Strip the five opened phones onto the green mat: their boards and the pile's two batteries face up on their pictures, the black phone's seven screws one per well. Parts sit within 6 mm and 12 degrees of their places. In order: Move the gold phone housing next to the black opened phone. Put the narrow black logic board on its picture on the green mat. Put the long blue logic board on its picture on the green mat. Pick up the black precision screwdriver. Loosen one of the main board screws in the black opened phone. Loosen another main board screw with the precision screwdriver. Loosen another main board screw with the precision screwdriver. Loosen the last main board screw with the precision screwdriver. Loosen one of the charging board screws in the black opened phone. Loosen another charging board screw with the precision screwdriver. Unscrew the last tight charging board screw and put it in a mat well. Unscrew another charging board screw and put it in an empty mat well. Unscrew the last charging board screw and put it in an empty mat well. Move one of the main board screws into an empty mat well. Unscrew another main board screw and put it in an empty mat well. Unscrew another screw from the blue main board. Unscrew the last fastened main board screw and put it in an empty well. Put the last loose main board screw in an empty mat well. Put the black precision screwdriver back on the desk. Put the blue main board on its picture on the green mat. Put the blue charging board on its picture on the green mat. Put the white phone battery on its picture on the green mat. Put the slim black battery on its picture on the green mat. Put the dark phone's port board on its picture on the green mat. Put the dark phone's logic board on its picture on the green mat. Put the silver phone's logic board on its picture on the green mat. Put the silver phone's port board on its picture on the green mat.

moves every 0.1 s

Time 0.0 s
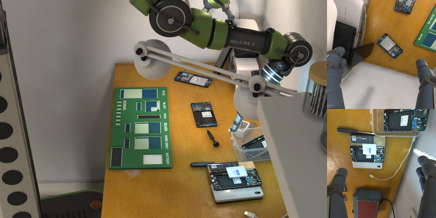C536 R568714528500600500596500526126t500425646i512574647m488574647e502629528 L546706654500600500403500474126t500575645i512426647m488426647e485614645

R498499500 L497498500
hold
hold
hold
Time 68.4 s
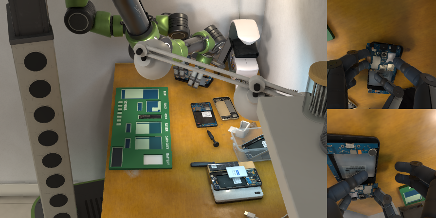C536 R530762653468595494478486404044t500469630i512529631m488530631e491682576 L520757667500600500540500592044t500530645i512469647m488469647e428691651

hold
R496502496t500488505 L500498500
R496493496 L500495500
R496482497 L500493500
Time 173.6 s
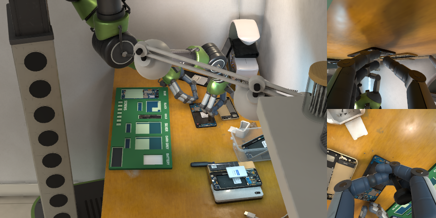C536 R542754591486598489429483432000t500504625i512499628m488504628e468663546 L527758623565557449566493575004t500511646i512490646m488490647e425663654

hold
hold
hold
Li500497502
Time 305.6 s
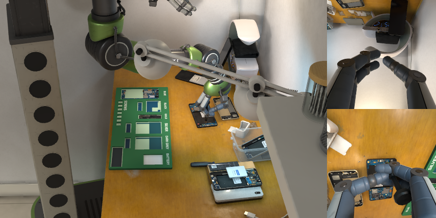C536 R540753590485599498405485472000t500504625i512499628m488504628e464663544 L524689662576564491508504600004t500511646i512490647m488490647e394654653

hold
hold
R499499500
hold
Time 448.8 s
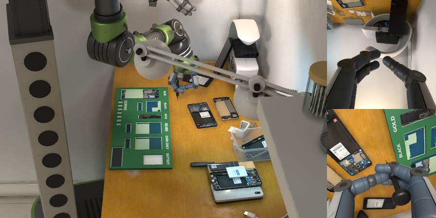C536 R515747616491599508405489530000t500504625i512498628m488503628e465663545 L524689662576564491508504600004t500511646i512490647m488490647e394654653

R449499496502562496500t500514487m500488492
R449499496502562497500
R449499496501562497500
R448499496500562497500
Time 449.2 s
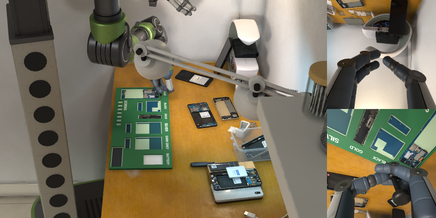C536 R498747615504599513449491585000t500504625i512498628m488503628e465663544 L524689662576564491508504600004t500511646i512490647m488490647e394654653

R447499496500562498500
R447499496502562498500
R448499496503562499500
R448499497501561500500
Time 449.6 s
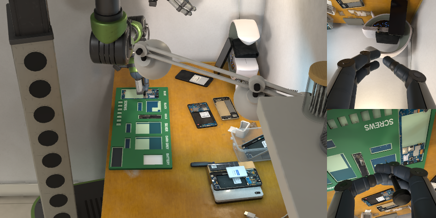C536 R481746614516598508517489598000t500504625i512498628m488503628e465663545 L524689662576564491508504600004t500511646i512490647m488490647e394654653

R448500497497561501500
R448500498494561502500
R449500498494560502500
R458503499495550502500
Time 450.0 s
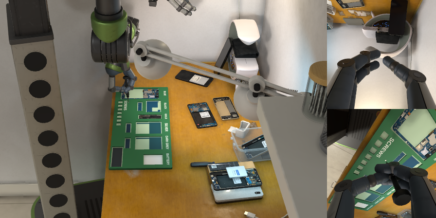C536 R464746612516598490576493564000t500504625i512498628m488503628e465663547 L524689662576564491508504600004t500511646i512490647m488490647e394654653

R470507499497536502500
R483509500499520502500
R492509500
hold
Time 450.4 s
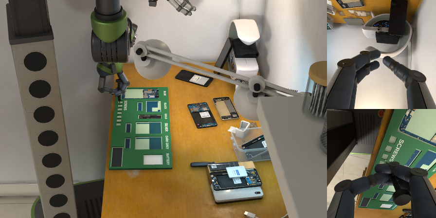C536 R458749612512598485590496544000t500504625i512498628m488503628e465663548 L524689662576564491508504600004t500511646i512490647m488490647e394654653

hold
hold
R500500500
hold
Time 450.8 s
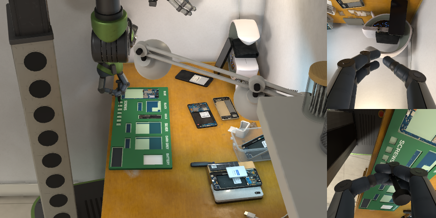C536 R458750612512598485590496544000t500504625i512498628m488503628e465663548 L524689662576564491508504600004t500511646i512490647m488490647e394654653

hold
hold
R500503500
R500506500
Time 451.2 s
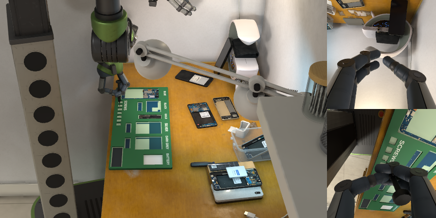C536 R458750612512598485590496544000t500504625i512498628m488503628e465663548 L524689662576564491508504600004t500511646i512490647m488490647e394654653

R501508500
R502508500
R504505500
R505503500
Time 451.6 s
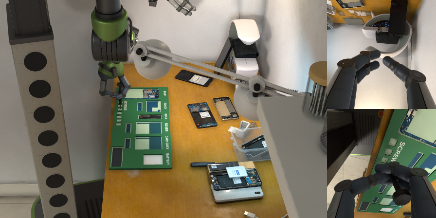C536 R459753612512598485590496544000t500504625i512498628m488503628e465663549 L524689662576564491508504600004t500511646i512490647m488490647e394654653

R504500500
R504499499
R503499499
R503499499
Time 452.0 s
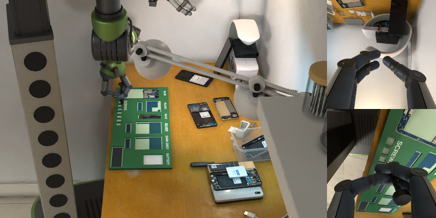C536 R461753612512598485590496544000t500504625i512498628m488503628e465663549 L524689662576564491508504600004t500511646i512490647m488490647e394654653

R503497500
R503495500
R503492500
R503491499
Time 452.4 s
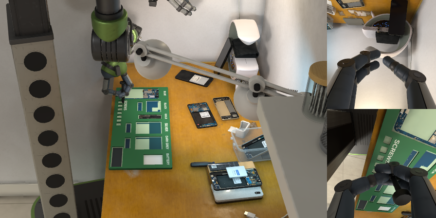C536 R462751613512598485590496544000t500504625i512498628m488503628e465663549 L524689662576564491508504600004t500511646i512490647m488490647e394654653

R502493499
hold
hold
hold
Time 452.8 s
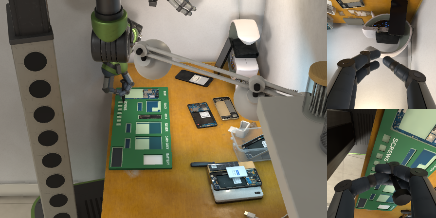C536 R462750612512598485590496544000t500504625i512498628m488503628e465663548 L524689662576564491508504600004t500511646i512490647m488490647e394654653

R512497502502512498500
R525495506503525496500
R542493509505540493500
R553492511505549491500
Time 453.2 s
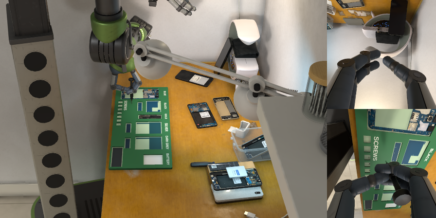C536 R471748615512598485598490515000t500504625i512498628m488503628e465663546 L524689662577564491508504600004t500511646i512490647m488490647e394654653

R560492512505554489500
R563492512503555489500
R562494512502555490500
R561496511502556493500
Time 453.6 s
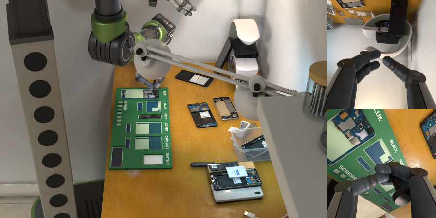C536 R492746619512597480586480453000t500504625i512498628m488503628e465663546 L524689662576564491508504600004t500511646i512490647m488490647e394654653

R560498510503558496500
R560499509504559498500
R561500508505560498500
R562501508505560497500
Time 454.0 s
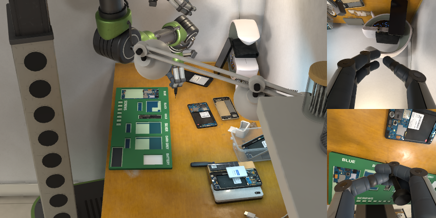C536 R513746622499598480535481408000t500504625i512498628m488503628e469663550 L524689662576564491508504600004t500511646i512490647m488490647e394654653

R564503507505560497500
R564503507505559496500
R560504506505556495500
R552505506504550495500
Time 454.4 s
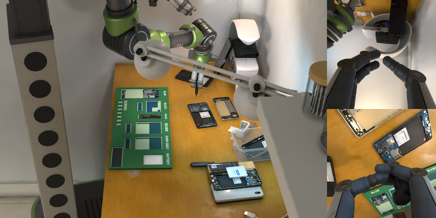C536 R534747624491599488469486406000t500504625i512498628m488503628e475662555 L524689662576564491508504600004t500511646i512490647m488490647e394654653

R536509505502534496500
R519512503501518497500
R507512501
R501510500
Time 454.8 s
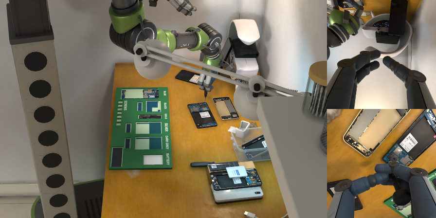C536 R541751625492599491448488416000t500504625i512498628m488503628e479661559 L525689662576564491508504600004t500511646i512490647m488490647e394654653

hold
hold
hold
hold
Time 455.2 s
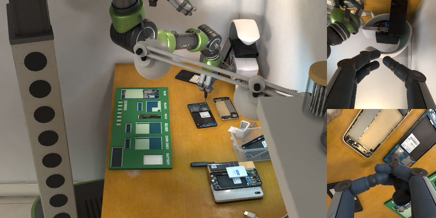C536 R541752625492599491448489415000t500504625i512498628m488503628e480661559 L524689662576564491508504600004t500511646i512490647m488490647e394654653

R499501499
R499502499500499500500
R498504499
R499504499
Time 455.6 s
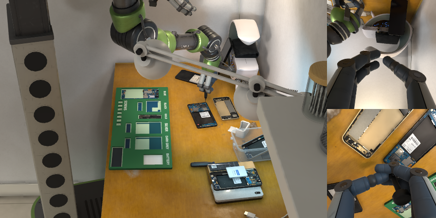C536 R541753625492599491448489415000t500504625i512498628m488503628e480661560 L524689662576564491508504600004t500511646i512490647m488490647e394654653

hold
R499501499
hold
hold
